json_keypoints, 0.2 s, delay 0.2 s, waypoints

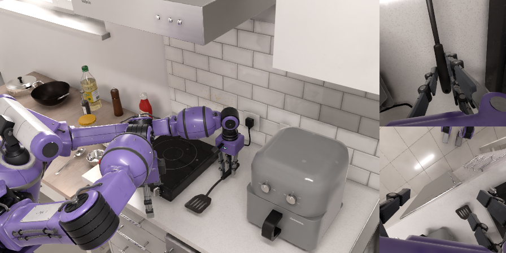R 450 -55 249, 0 0 -100, 0 100 0, 128. L 765 262 58, -1 0 -100, -75 66 1, 23. Camera 533 -961 1133, 5 82 -57, 99 -11 -7
{"right": {"points": [450.2, -55.4, 368.8, 450.2, -129.4, 248.8, 450.3, 18.5, 248.8]}, "left": {"points": [766.0, 262.6, 177.6, 748.7, 276.5, 57.7, 780.8, 248.1, 57.4]}}

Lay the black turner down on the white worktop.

{"right": {"points": [450.0, -55.6, 368.9, 449.9, -129.5, 248.8, 450.1, 18.5, 248.9]}, "left": {"points": [766.7, 246.7, 145.5, 758.4, 252.6, 25.5, 773.5, 239.4, 25.5]}}
